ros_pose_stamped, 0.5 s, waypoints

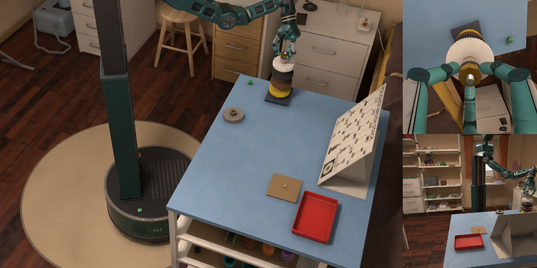R 636 11 252, 0 1 -100, -25 97 1, 38, tips 0 -27 153, 23 13 152, -24 14 153. Base. Camera 3 -1736 1545, 10 70 -70, 99 -14 1
pose: {position: {x: 0.6360, y: 0.0111, z: 0.2521}, orientation: {x: 0.124, y: -0.992, z: -0.003, w: 0.002}}
gripper: {position: 0.0378}
thumb: {thumb_x: 0.0000, thumb_y: -0.0273, thumb_z: 0.1528}
index: {index_x: 0.0229, index_y: 0.0132, index_z: 0.1520}
middle: {middle_x: -0.0241, middle_y: 0.0139, middle_z: 0.1529}
base: {forward: 0.0000, left: 0.0000, turn_left: 0.000}

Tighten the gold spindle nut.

pose: {position: {x: 0.6358, y: 0.0104, z: 0.2514}, orientation: {x: 0.601, y: -0.799, z: 0.001, w: 0.000}}
gripper: {position: 0.0478}
thumb: {thumb_x: 0.0000, thumb_y: -0.0323, thumb_z: 0.1523}
index: {index_x: 0.0282, index_y: 0.0161, index_z: 0.1519}
middle: {middle_x: -0.0277, middle_y: 0.0161, middle_z: 0.1519}
base: {forward: 0.0001, left: 0.0000, turn_left: 0.000}
